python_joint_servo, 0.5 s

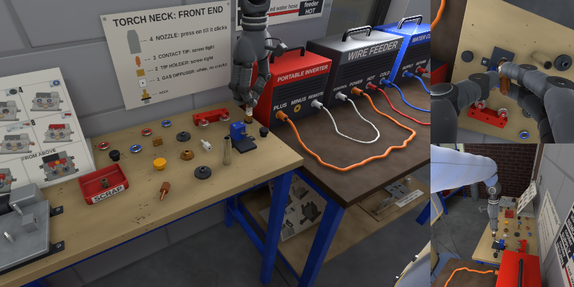R joints 115 33 -106 120 -78 17 78, 642 -108 1000, 0 0 -100, -13 99 0, 1, tips 0 -14 176, 15 8 177, -15 11 177. Torso joints 629. Base. Camera 183 326 1320, 66 -45 -60, -58 -81 -3
arm.servo_j([2.013, 0.575, -1.858, 2.098, -1.356, 0.295, 1.368])
arm.gripper.move(0.001)
arm.move_thumb(0.000, -0.014, 0.176)
arm.move_index(0.015, 0.008, 0.177)
arm.move_middle(-0.015, 0.011, 0.177)
torso.move(0.629)
base.move(0.000, 0.000, 0.000)

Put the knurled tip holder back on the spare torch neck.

arm.servo_j([1.972, 0.582, -1.808, 2.096, -1.397, 0.282, 2.019])
arm.gripper.move(0.000)
arm.move_thumb(0.000, -0.004, 0.172)
arm.move_index(0.015, 0.009, 0.177)
arm.move_middle(-0.015, 0.001, 0.173)
